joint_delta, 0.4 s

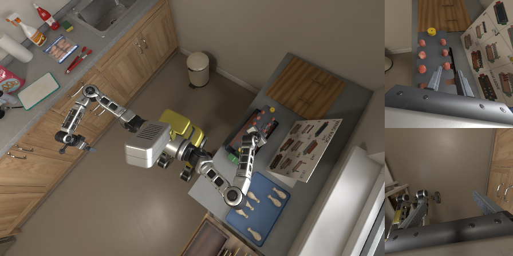R joints 23 114 -16 109 114 -90 11, 308 -458 178, 0 0 -100, 0 -100 0, 110. L joints 139 53 38 129 99 47 -61, -268 480 206, -64 28 -71, 49 87 -10, 34. Torso joints 288. Base. Camera 174 359 1281, -24 -23 -94, -48 87 -9

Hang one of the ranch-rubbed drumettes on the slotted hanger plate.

R500500500500500500500500 L474433596393282608546503 B500500500
